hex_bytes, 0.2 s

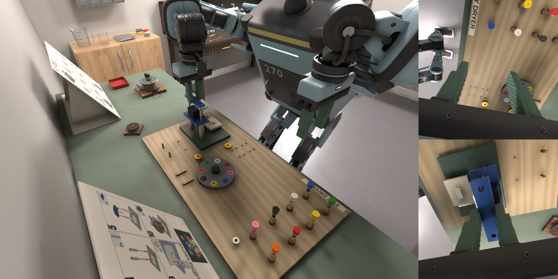R -60 345 632, -2 100 2, -83 0 -56, 21. L 222 296 389, 0 100 0, -83 0 -56, 54. Base. Camera 522, -2 64 77, 100 3 0

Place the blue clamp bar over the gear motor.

7FE7F9826800800800FF3800800800800800800820800800800
